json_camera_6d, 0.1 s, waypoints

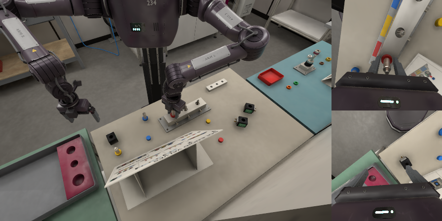R -369 41 740, 2 58 81, 100 -2 -1, 110. L 39 18 851, 2 58 81, 77 51 -39, 38. Base. Camera 1620, -2 -58 -81
{"right": {"position": [-0.369, 0.041, 0.740], "rotation": [-0.008, -0.812, 0.583, 1.000, -0.020, -0.014], "gripper": 0.110}, "left": {"position": [0.039, 0.018, 0.851], "rotation": [0.643, -0.631, 0.435, 0.766, 0.510, -0.391], "gripper": 0.038}, "base": [0.000, 0.000, 0.000]}

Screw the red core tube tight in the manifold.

{"right": {"position": [-0.369, 0.041, 0.740], "rotation": [-0.008, -0.813, 0.582, 1.000, -0.017, -0.010], "gripper": 0.110}, "left": {"position": [0.038, 0.017, 0.852], "rotation": [0.650, -0.624, 0.433, 0.759, 0.518, -0.393], "gripper": 0.000}, "base": [0.000, 0.000, 0.000]}
